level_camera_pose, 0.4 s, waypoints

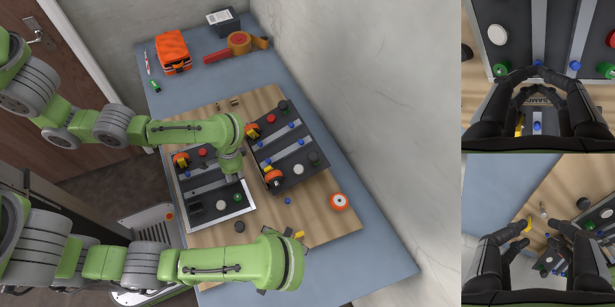R 72 699 125, 15 95 27, -88 0 48, 32, tips 19 -24 146, 18 24 147, -18 23 146, -18 -23 147. L -57 781 362, 0 100 0, -33 0 95, 0, tips 18 3 144, 18 -5 145, -18 -4 146, -18 4 146. Base. Camera 856, -7 87 49, 100 8 0
R518675281515595527412500548032t500500500i500500500m500500500r500500500 L486695340500600500467500595000t500500500i500500500m500500500r500500500 B500500500

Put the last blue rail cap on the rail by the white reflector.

R518674281515595527412500548032t500500501 L486694340500600500467500595000t500461467i500552446m500551445r500449444
